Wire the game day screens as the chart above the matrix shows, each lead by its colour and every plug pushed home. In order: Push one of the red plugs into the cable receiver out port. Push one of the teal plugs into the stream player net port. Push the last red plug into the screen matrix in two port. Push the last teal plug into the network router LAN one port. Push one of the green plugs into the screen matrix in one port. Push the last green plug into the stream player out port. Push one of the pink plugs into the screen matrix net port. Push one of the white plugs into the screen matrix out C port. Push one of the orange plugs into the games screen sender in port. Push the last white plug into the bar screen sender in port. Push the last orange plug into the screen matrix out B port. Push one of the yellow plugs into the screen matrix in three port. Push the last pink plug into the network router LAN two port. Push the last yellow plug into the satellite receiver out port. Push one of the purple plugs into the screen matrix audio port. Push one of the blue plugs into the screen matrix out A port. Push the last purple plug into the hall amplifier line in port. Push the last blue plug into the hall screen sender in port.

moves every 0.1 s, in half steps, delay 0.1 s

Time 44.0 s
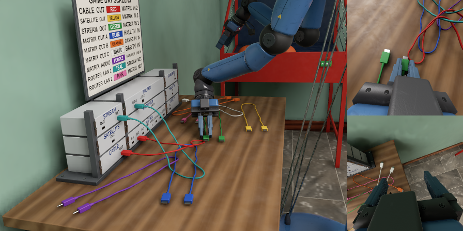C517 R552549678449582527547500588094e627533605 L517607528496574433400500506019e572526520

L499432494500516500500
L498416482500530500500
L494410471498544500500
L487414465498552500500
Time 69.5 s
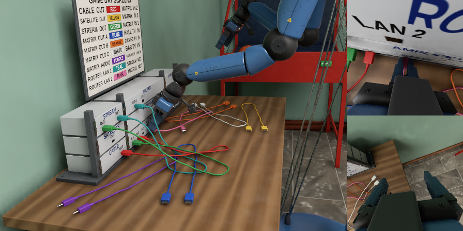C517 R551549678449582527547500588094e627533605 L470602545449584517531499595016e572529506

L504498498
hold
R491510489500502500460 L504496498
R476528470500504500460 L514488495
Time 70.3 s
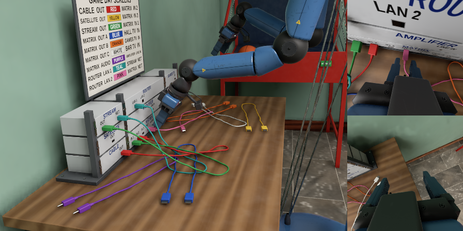C517 R543559667454583532557500582074e630534600 L479596542449584518531499595027e584532501

R451558434496534498465 L545436438500496502500
R449558433496536498500 L521434419500494502500
R449560433496538498500 L504436408500492502500
R449560433496538500500 L496436403500490502500
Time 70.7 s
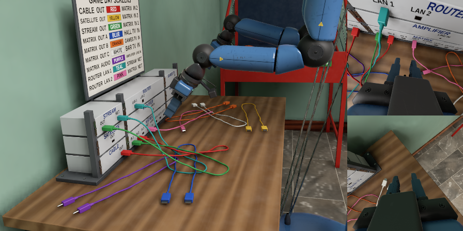C517 R533572652466584542577500564032e625533600 L487582527447583516528499596027e595534496

R452558432496538500500 L496436401500490502500
R452558432496536498500 L496434401500490502500
R453558434496530500500 L496434401500490502500
R455556440496524500500 L496434401498490502500
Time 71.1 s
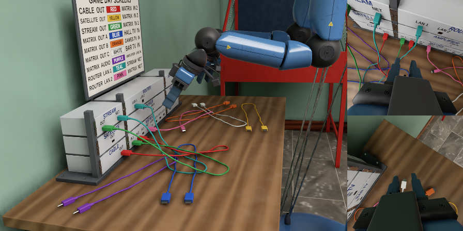C517 R521586637480586548592499540032e611531600 L486568506445582512521499598027e597534495

R464554455496518500500 L496436405498492502500
R476552476 L498438409500492500500
R489542493498502500500 L497444417500494500500
L498454432
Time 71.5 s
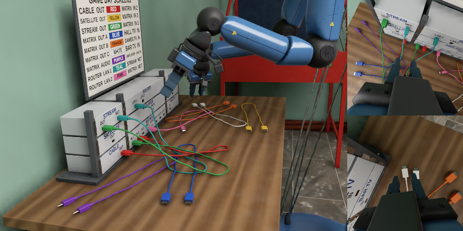C517 R515598629485586548595499530032e600528598 L486554486443582509515499599027e592534494

R500502500498500502500 L500468456
L500486480
hold
hold
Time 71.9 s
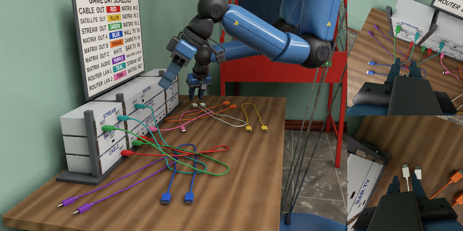C517 R514599629485587548596500529032e601528599 L486549478443582509515500599027e590533492

hold
R497516512
R492532519500502500500
R492532519
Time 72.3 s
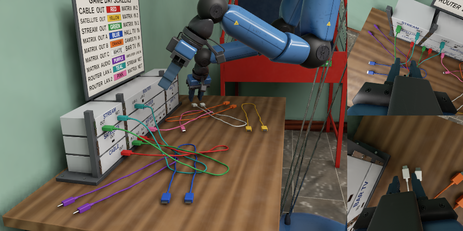C517 R514602631485587548596500529032e598527599 L486549478443582509515500599027e589533492

R495528516
R497520512
R499512508500500500491
R502504504
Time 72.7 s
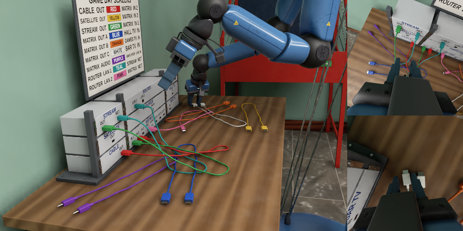C517 R513607634486587548596500529032e595525600 L486549478443582508515500599027e589533492

R506500503500500500468
R506500501
hold
L500498500
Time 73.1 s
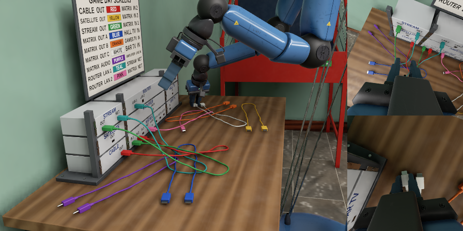C517 R513607634486587548596500529019e596526600 L486549478443582509515500599027e589533492

hold
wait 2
R500468496500496500500
R497436488500488500500
R487422461502476500500
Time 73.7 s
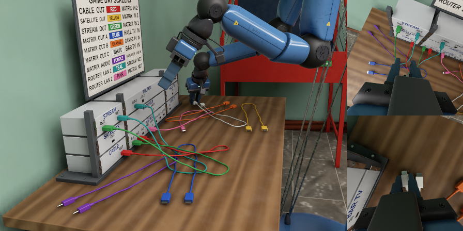C517 R513601633483587547594500533019e600527600 L486549478443582509515500599027e589533492

R480426434502464500500
R473444411502456500500
R468464399502448502500
R465482393502444502500
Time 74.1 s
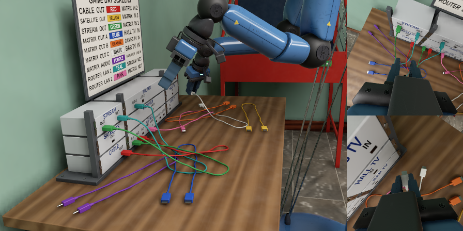C517 R508588615468586541579500561019e606530596 L486549478443582508514500599027e589533492

R465498393502444502500
R467514395500446502500
R467528397500448502500
R461544414500454502500
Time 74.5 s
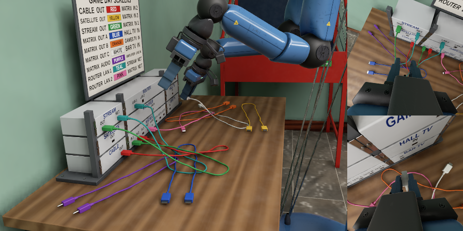C517 R500591592454585526548500588019e605529592 L486549478443582508514500599027e589533492

R455556438500464502500
R452550472498478502500
R454536498498490500500
R471520508
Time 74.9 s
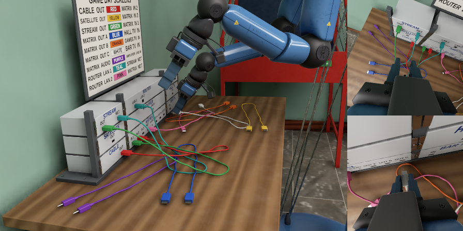C517 R490601584449585517531500595019e594525590 L486549478443582508514500599027e589533492

hold
hold
hold
R492498505
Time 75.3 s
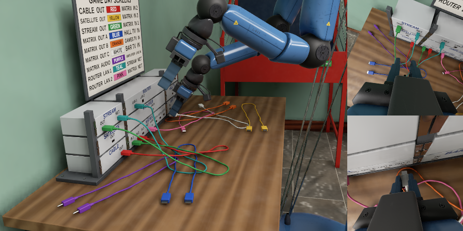C517 R489602585449585516531500595019e592524590 L486549478443582509515500599027e589533492

R481498508
R481498508
R486500505
R490500503
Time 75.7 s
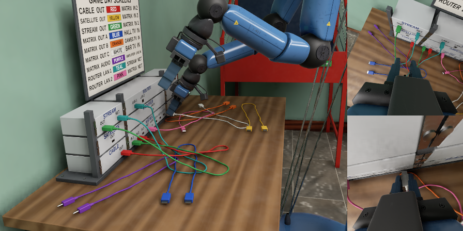C517 R485602586449585516531500595019e588522590 L486549478443582508515500599027e589533492

R490498503
R490496503
R490496503
R486498505
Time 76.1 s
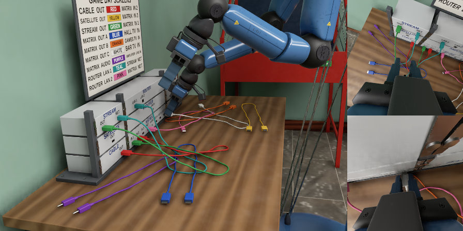C517 R484602587450585516531500595019e586520589 L486549478443582509515500599027e589533492

R483498507
R481498506
R479498506
R481498506
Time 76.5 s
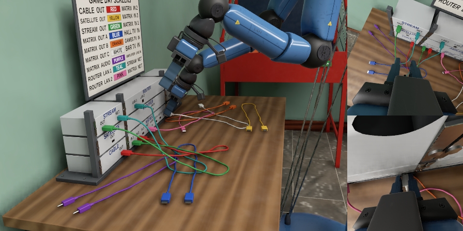C517 R483602587450585516531500595019e583518589 L486549478443582509515500599027e590533492

hold
R498498502
R508498499
R510496497
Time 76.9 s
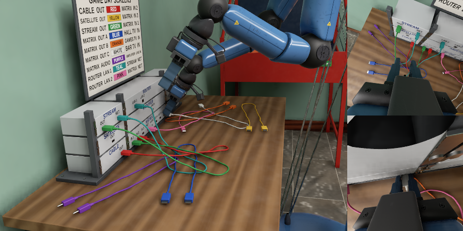C517 R483602587449585516531500595019e585520590 L486549478443582509515500599027e589533492

hold
hold
hold
hold
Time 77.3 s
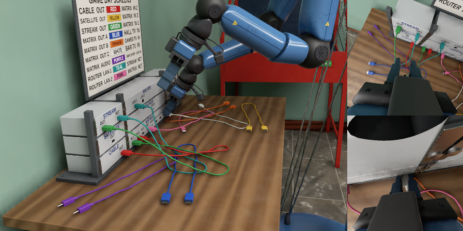C517 R483602587449585516531500595019e585520590 L485549478443582508515500599027e589533492

R508496499500500500513
hold
hold
hold
R504498498
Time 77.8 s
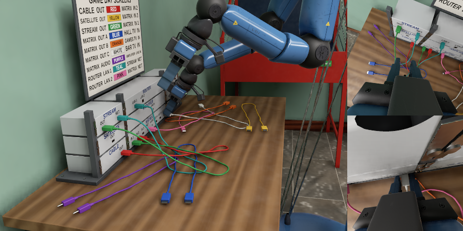C517 R484602587449584516531501595032e586521590 L486549478443582509515500599027e589533492

hold
R504498498
R514490495
R529478490
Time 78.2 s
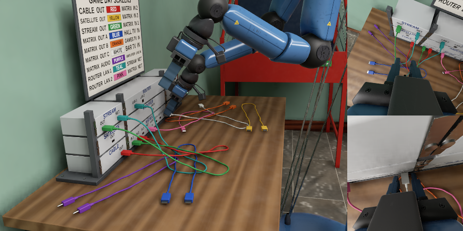C517 R485601586449585516531500595032e589522590 L486549478443582509515500599027e589533492

R541466485
R559462491502510500500
R578464503500526498500
R581472519500542498500
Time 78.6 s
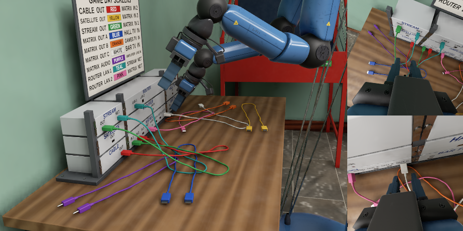C517 R496594584450585519536500593032e603529591 L486549478443582509515500599027e589533492

R567484540500554500500
R554494551500560500500
R548500552500560498500
R544500548500560498500
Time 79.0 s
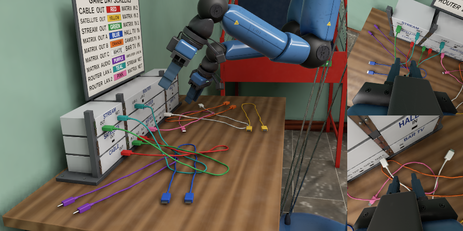C517 R509591591460585534566501576032e609530591 L486549478443582509515500599027e589533492

R542498546500562500500
R540498544500562500500
R540498544498560498500
R540500544498560498500
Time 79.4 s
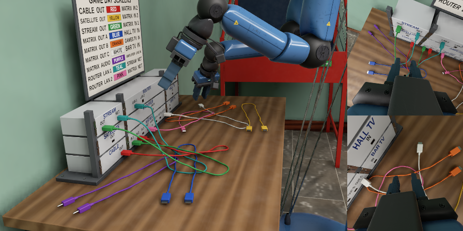C517 R519591603482586549594501533032e607530592 L486549478443582509515500599027e589533492

R541500542500558500500
R541500542500558500500
R542502544498560498500
R544502546498560500500
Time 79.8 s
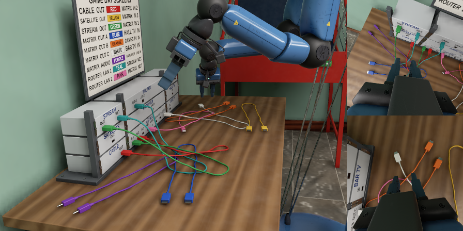C517 R528591612506586550599500488032e603529594 L486549478443582509515500599027e589533492

R546502548500558500500
R550506552500556500500
R553512557500556500500
R552524553500544500500
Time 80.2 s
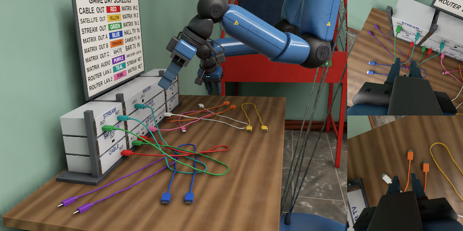C517 R539592623526587542584500446032e603529598 L486549478443582509515500599027e589533492

R539536541500526500500
R524532524500512500500
R509516509
R502504502500500500500
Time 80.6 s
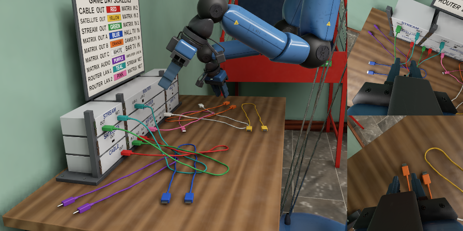C517 R546599631534587536573500432032e604529601 L486549478443582508515500599027e589533492

R500498500
hold
R506508503
R513522509500498500500
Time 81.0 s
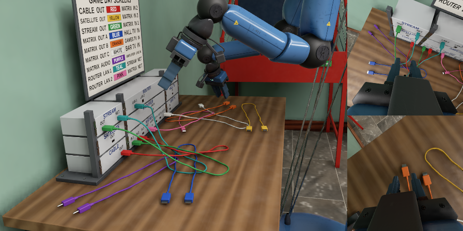C517 R546599631534587537573500432032e604529601 L486549478443582509515500599027e589533492

R517530513
R515530513
R509524509
R505516506
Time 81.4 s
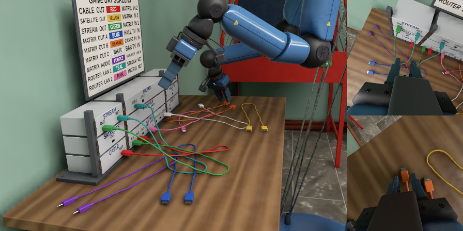C517 R549605633534587537574500432032e605529601 L486549478443582509515500599027e589533492

R504508504500498500468
hold
R500500500
R500500500
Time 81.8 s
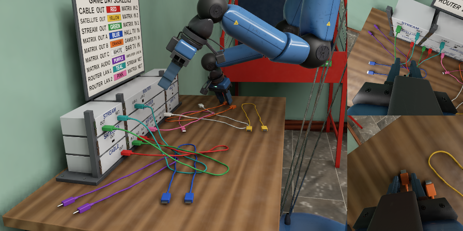C517 R550607634534587537574500433020e605529602 L486549478443582509515500599027e589533492

R500500500
hold
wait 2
R498470500500492500500
R494442497500482500500
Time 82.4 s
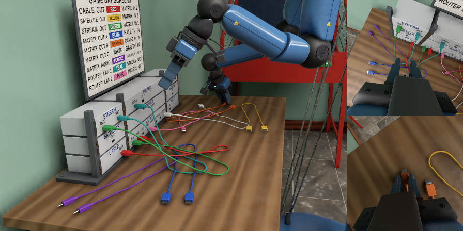C517 R550605634533587538576500435019e607530601 L486549478443582508515500599027e589533492

R486436495500466500500
R479440492500452500500
R473448492502446500500
R469456491502444500500
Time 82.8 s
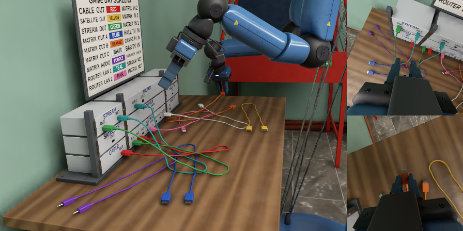C517 R546591633518587546593501462019e614532599 L486549478443582509515500599027e589533492

R465464491500444498500
R463470489500446498500
R461476489502446500500
R461480489502446502500
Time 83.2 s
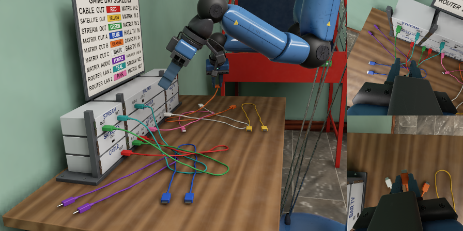C517 R537585631498586550600500504019e618533598 L486549478443582508515500599027e589533492

R461484489500446502500
R461486489500444500500
R459488488500444500500
R459488488500446502500
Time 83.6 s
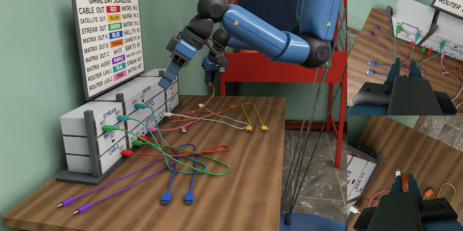C517 R528581628477586545589500545019e622533598 L486549478443582509515500599027e589533492

R457486486500446502500
R455482486500446500500
R455480486500446500500
R453478488500446502500
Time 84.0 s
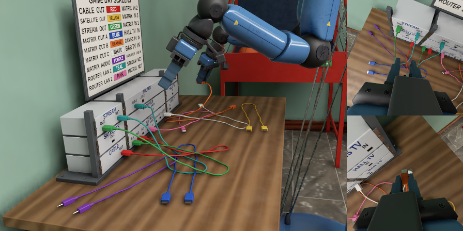C517 R519578625461586532564500577019e621533599 L486549478443582509515500599027e589533492

R449476492502448502500
R444476495502452500500
R443486505500466500500
R447494512500482500500
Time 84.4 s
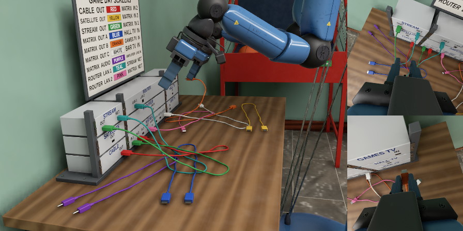C517 R507574624452586518534500594019e613532601 L486549478443582509515500599027e589533492

R467498509500492500500
hold
hold
hold
